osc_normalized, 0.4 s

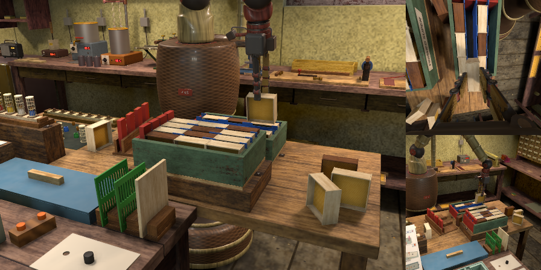R 532 348 951, -16 3 -99, -98 14 17, 31. Base. Camera 1604 480 1211, -90 -26 -35, -27 96 -2

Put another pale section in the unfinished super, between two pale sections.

[0.002, -0.028, -0.034, -0.009, 0.001, -0.010, 0.57, 0.000, 0.000, 0.000]
